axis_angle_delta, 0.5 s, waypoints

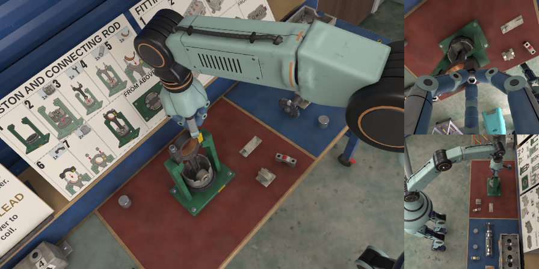R 568 153 269, 0 0 -100, -87 -49 0, 12, tips 0 -13 147, 12 7 147, -12 7 147. Base. Camera 188 358 863, 48 -28 -83, -70 -70 -17

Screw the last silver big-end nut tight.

position: 0.0 0.0 0.4; rotation: 0.00 0.00 1.00 32.3; gripper: 2.4; thumb: 0.0 -0.7 0.0; index: 0.5 0.3 0.0; middle: -0.6 0.4 0.0
base: 0.0 0.0 0.0
